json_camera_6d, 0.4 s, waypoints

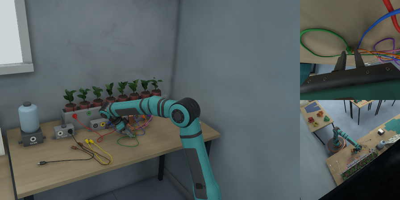R -125 217 1699, 59 69 42, -17 -41 90, 24. Camera 910, 5 -91 -40
{"arm": {"position": [-0.125, 0.217, 1.699], "rotation": [-0.792, 0.599, 0.120, -0.172, -0.406, 0.898], "gripper": 0.024}}

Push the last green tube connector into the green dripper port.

{"arm": {"position": [-0.125, 0.222, 1.702], "rotation": [-0.792, 0.598, 0.118, -0.173, -0.406, 0.897], "gripper": 0.024}}
